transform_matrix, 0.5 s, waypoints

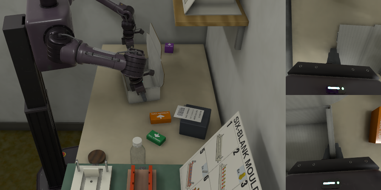R 447 -82 27, 28 -4 -96, -5 -100 2, 11. L 466 398 13, 0 3 -100, -4 -100 -3, 0. Base. Camera 133 -1415 1174, 17 75 -64, 97 -24 -2
right matrix: 0.958 -0.047 0.283 0.447 -0.039 -0.999 -0.036 -0.082 0.285 0.023 -0.958 0.027; gripper: 0.011
left matrix: 0.999 -0.042 0.001 0.466 -0.042 -0.999 0.030 0.398 0.000 -0.030 -1.000 0.013; gripper: 0.000
base: 0.000 0.000 0.000

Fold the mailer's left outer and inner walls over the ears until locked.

right matrix: 0.957 -0.057 0.285 0.447 -0.039 -0.997 -0.067 -0.081 0.288 0.053 -0.956 0.019; gripper: 0.009
left matrix: 0.999 -0.042 0.001 0.466 -0.042 -0.999 0.030 0.387 -0.001 -0.030 -1.000 0.019
base: 0.000 0.000 0.001
